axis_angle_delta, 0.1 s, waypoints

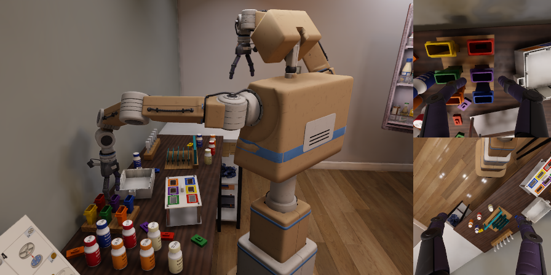R 380 -136 513, 2 0 -100, 0 100 0, 126, tips 0 -74 146, 0 74 147. L 417 541 104, 0 0 -100, 71 -71 0, 59, tips 0 38 146, 0 -38 146. Base. Camera -544 837 683, 73 -59 -35, -63 -78 -1

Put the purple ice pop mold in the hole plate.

right position: 0.0 0.0 0.0; rotation: 0.61 -0.78 -0.16 0.2
left position: 0.0 -0.2 0.0; rotation: -0.24 -0.13 -0.96 0.2; gripper: 5.9; thumb: 0.0 0.1 0.0; index: 0.0 -0.1 0.0
